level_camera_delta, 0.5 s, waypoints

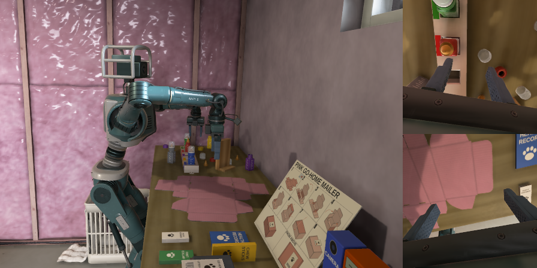R 69 342 1271, 0 100 0, 6 0 -100, 110. L -22 442 2070, 2 98 18, 100 0 -10, 58. Base. Camera 1424, 1 21 98, 100 -4 0

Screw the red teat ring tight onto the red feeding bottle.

R500500500 L605558455481480500500 B500500500
